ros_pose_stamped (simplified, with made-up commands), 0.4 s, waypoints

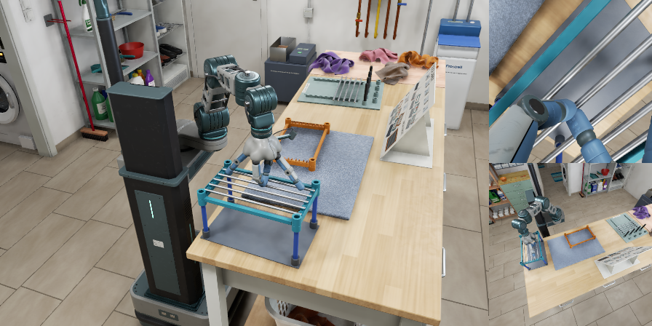R -280 -474 1062, -1 -2 -100, -100 8 1, 0, tips 0 -5 157, 116 0 145, 0 7 156, -115 0 145. Base. Camera -1268 -827 1812, 77 32 -55, 36 -93 -4
pose: {position: {x: -0.2797, y: -0.4742, z: 1.0621}, orientation: {x: 0.679, y: -0.734, z: 0.003, w: 0.011}}
gripper: {position: 0.0000}
thumb: {thumb_x: 0.0000, thumb_y: -0.0047, thumb_z: 0.1573}
index: {index_x: 0.1163, index_y: 0.0000, index_z: 0.1448}
middle: {middle_x: 0.0000, middle_y: 0.0065, middle_z: 0.1562}
ring: {ring_x: -0.1152, ring_y: 0.0000, ring_z: 0.1455}
base: {forward: 0.0000, left: 0.0000, turn_left: 0.000}

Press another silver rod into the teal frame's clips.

pose: {position: {x: -0.2799, y: -0.4741, z: 1.0572}, orientation: {x: 0.679, y: -0.734, z: 0.003, w: 0.000}}
thumb: {thumb_x: 0.0000, thumb_y: 0.0008, thumb_z: 0.1552}
index: {index_x: 0.1177, index_y: 0.0000, index_z: 0.1435}
middle: {middle_x: 0.0000, middle_y: -0.0005, middle_z: 0.1535}
ring: {ring_x: -0.1164, ring_y: 0.0000, ring_z: 0.1443}
base: {forward: -0.0001, left: 0.0000, turn_left: 0.000}
